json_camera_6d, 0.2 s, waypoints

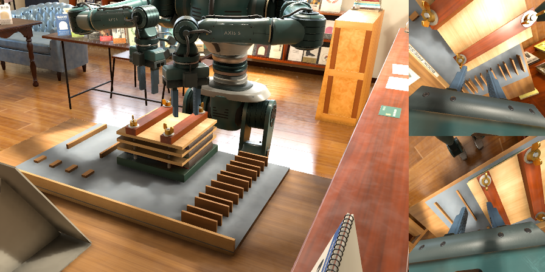R -168 -146 1273, -1 91 42, 75 28 -60, 44. L -49 -66 1103, -2 91 41, 94 -12 31, 44. Base. Camera 603, 2 -91 -42
{"right": {"position": [-0.168, -0.146, 1.273], "rotation": [0.661, -0.304, 0.686, 0.750, 0.284, -0.597], "gripper": 0.044}, "left": {"position": [-0.049, -0.066, 1.103], "rotation": [-0.336, -0.396, 0.854, 0.941, -0.120, 0.315], "gripper": 0.044}, "base": [0.000, 0.000, 0.000]}

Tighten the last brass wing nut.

{"right": {"position": [-0.190, -0.144, 1.265], "rotation": [0.221, -0.401, 0.889, 0.975, 0.105, -0.195], "gripper": 0.044}, "left": {"position": [-0.023, -0.070, 1.110], "rotation": [-0.646, -0.328, 0.690, 0.763, -0.254, 0.594], "gripper": 0.044}, "base": [0.000, 0.000, 0.000]}
